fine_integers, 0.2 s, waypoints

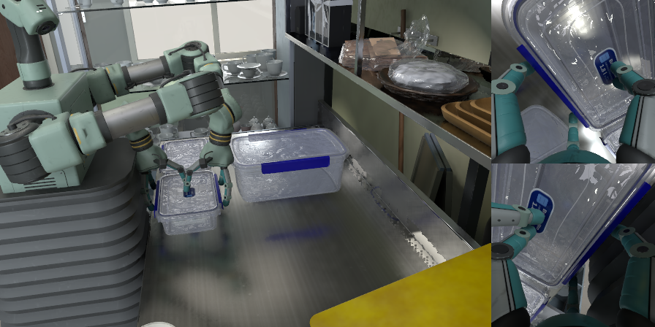R 267 59 68, 23 0 -97, -97 0 -23, 124, tips 0 -70 147, 61 35 147, -61 35 147. L 403 35 69, -23 0 -97, -97 -1 23, 124, tips 0 70 147, 61 -35 147, -61 -35 146. Base. Camera 384 -1019 645, 10 90 -43, 99 -14 -5
26693,5934,6846,-21023,20925,-2457,12380,0,-6960,14657,6070,3507,14702,-6063,3499,14698,40344,3506,6864,21009,-20874,-2455,12391,0,6973,14660,6088,-3533,14657,-6056,-3459,14637,0,0,0

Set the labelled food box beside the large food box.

27377,5985,6851,-21023,20921,-2449,12438,0,-6979,14652,6106,3515,14694,-6079,3547,14707,39733,3468,6931,21008,-20868,-2453,12397,0,6985,14657,6054,-3530,14614,-6091,-3467,14630,2,-16,-3
